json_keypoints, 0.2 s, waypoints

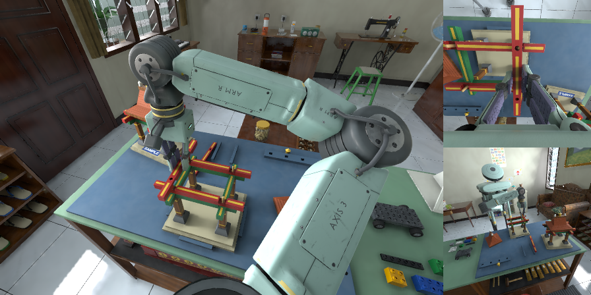R 574 83 224, 0 0 -100, 32 95 0, 15. Base. Camera 240 -5 566, 75 -4 -66, -6 -100 0
{"arm": {"points": [574.2, 83.6, 343.9, 568.3, 66.4, 224.0, 579.4, 99.7, 223.9]}, "base": [0.0, 0.0, 0.000]}

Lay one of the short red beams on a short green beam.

{"arm": {"points": [576.6, 85.4, 329.6, 573.1, 75.3, 209.6, 579.6, 94.5, 209.6]}, "base": [0.0, 0.0, -0.001]}
